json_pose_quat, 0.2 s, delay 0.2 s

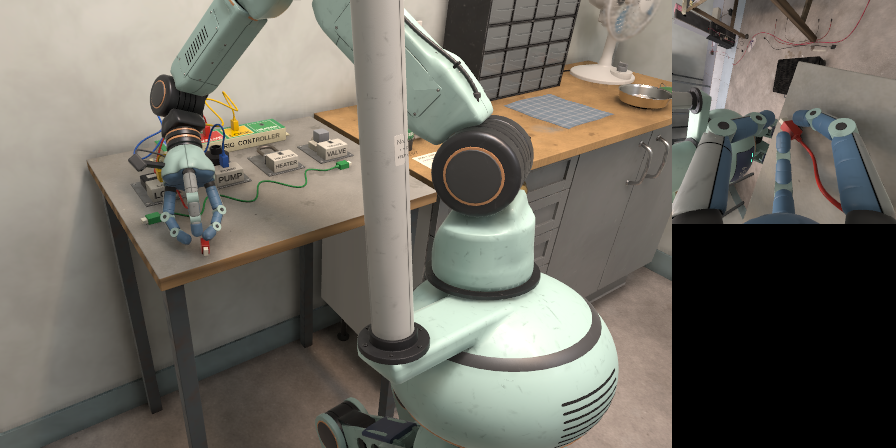R 258 318 841, -73 21 -66, 63 -19 -76, 23, tips 0 -20 146, 17 10 146, -15 8 145. Base. Camera -489 557 1317, 70 -49 -52, -56 -83 3
{"arm": {"position": [0.258, 0.318, 0.841], "rotation": [0.332, -0.729, -0.544, 0.249], "gripper": 0.023, "thumb": [0.000, -0.020, 0.146], "index": [0.017, 0.010, 0.146], "middle": [-0.015, 0.008, 0.145]}, "base": [0.000, 0.000, 0.000]}

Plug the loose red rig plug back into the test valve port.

{"arm": {"position": [0.256, 0.310, 0.837], "gripper": 0.029, "thumb": [0.000, -0.021, 0.146], "index": [0.018, 0.010, 0.146], "middle": [-0.021, 0.016, 0.149]}}
